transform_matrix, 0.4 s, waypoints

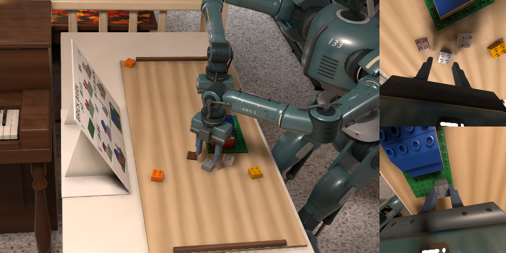R 435 -84 65, 1 0 -100, 96 -28 1, 30. L 542 121 62, -1 0 -100, -60 80 0, 48. Base. Camera 1249 1351 1189, -37 -72 -59, -91 40 9
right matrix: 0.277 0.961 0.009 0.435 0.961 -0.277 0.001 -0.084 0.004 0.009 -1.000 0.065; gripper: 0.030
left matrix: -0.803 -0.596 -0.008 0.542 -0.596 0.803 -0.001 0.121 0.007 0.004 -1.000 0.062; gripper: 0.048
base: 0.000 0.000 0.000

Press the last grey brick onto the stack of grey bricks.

right matrix: 0.278 0.961 0.009 0.432 0.961 -0.278 0.001 -0.083 0.004 0.008 -1.000 0.056; gripper: 0.000
left matrix: -0.806 -0.592 -0.008 0.536 -0.592 0.806 -0.001 0.122 0.007 0.004 -1.000 0.043
